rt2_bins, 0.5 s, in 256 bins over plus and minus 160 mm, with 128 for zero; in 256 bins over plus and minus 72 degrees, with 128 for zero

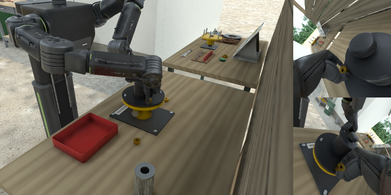R 566 -54 137, 0 0 -100, -42 91 0, 11, tips 12 24 104, 13 58 105, 6 38 53, -8 35 47, -18 35 42. L 453 60 137, 1 1 -100, -39 -92 -1, 11, tips 16 -24 104, 13 -56 105, 6 -38 53, -8 -36 47, -18 -35 43. Base. Camera 906 -682 572, -42 75 -51, 86 51 4

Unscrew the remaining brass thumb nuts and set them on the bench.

0 129 128 128 128 128 84 217 128 118 131 127 140 131 128 128 128 128 128 128 128 128 128 127 128 127 128 129 84 222 129 141 132 126 115 131 128 128 128 128 128 128 128 128 128 128 128 128
